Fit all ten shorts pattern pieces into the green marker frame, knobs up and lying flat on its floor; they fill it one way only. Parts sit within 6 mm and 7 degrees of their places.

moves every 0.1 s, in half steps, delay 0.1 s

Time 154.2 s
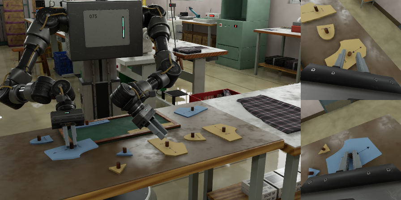C518 R434624512526566429406500465012e358601588 L514630545572567480472500404032e519587618

R497500556500460500500
R497500556500462500500
R497502556501462498500
R499502557501460498500
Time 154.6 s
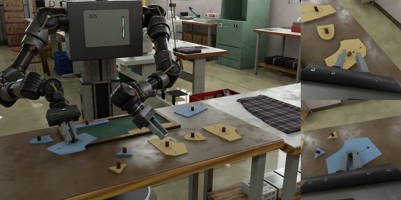C518 R434624524545565439420499441012e348600593 L514630545572567480472500404032e519587618

R496500558502460501500
R497500556502460501500
R497500556501460498500
R496500558501460498500
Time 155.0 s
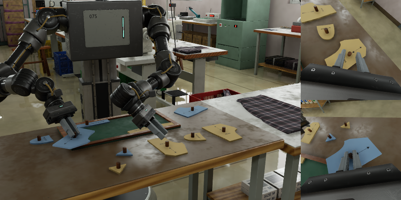C518 R433624536560566455440499420012e338595595 L514630545572567480472500404032e519587618

R495500557500462500500
R496500555500462500500
R497500556500460500500
R496500558500460500500
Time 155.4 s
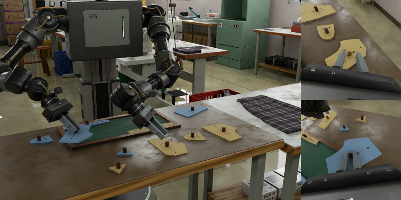C518 R432624548570566473464499407012e331591596 L514630545572567480472500404032e519587618

R495500560501460498500e487488499
R495500557503462499500e490490497
R495500557502462501500
R495502553500464500500
